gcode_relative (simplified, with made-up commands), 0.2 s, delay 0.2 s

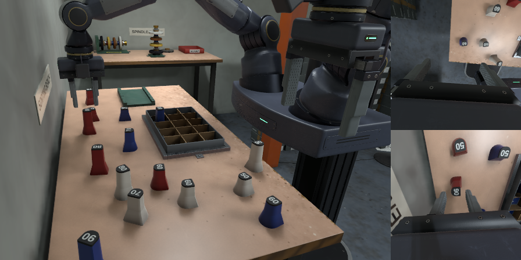R 649 -117 94, -1 0 -100, -100 -5 1, 42. L 341 400 229, 0 0 -100, 0 -100 0, 110. Base. Camera 644 700 364, -34 -85 -41, -93 35 5

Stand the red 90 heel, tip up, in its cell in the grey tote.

T1 G91 G1 X0.4 Y-0.6 Z-8.9
